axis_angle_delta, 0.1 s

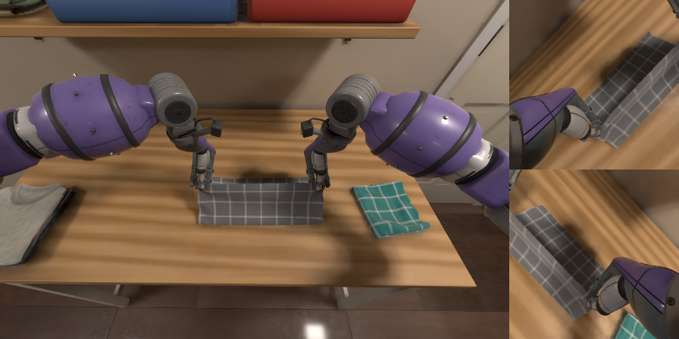R 446 -152 894, -53 -11 -84, 82 17 -55, 0, tips 15 40 124, 23 51 126, 3 46 125, -12 46 121. L 447 128 894, -53 11 -84, -82 18 54, 0, tips 15 -46 124, 23 -54 127, 2 -47 125, -13 -47 122. Base. Head 0 52. Camera 158 0 1317, 62 0 -78, 0 -100 0

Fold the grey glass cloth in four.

right position: 1.2 0.0 -0.6; rotation: -0.32 0.95 0.00 1.6; thumb: 0.4 2.9 -1.4; index: -0.4 -2.0 -1.0; middle: 0.2 -0.8 -0.4; ring: 0.0 0.0 0.0
left position: 1.2 0.0 -0.7; rotation: 0.32 0.95 0.00 1.6; thumb: 0.4 -2.8 -1.4; index: -0.4 2.1 -0.9; middle: 0.2 0.8 -0.5; ring: 0.0 -0.1 0.0
base: 0.0 0.0 0.0
